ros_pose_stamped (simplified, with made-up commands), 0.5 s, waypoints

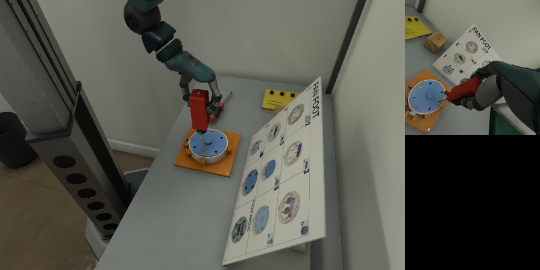R 326 -206 230, -3 -10 -99, 85 -52 3, 37, tips 15 19 124, 23 70 125, 6 72 125. Base. Camera 248 -704 632, 11 69 -71, 98 -21 -5
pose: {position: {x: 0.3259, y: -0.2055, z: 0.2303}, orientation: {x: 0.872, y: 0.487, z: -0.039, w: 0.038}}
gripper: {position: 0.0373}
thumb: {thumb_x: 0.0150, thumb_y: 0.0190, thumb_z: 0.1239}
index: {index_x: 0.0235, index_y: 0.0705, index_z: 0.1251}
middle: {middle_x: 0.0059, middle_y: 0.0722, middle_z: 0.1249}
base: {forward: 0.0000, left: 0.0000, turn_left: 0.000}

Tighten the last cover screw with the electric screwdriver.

pose: {position: {x: 0.3256, y: -0.2050, z: 0.2257}, orientation: {x: 0.872, y: 0.486, z: -0.041, w: 0.037}}
gripper: {position: 0.0224}
thumb: {thumb_x: 0.0159, thumb_y: 0.0326, thumb_z: 0.1215}
index: {index_x: 0.0229, index_y: 0.0646, index_z: 0.1243}
middle: {middle_x: 0.0065, middle_y: 0.0661, middle_z: 0.1232}
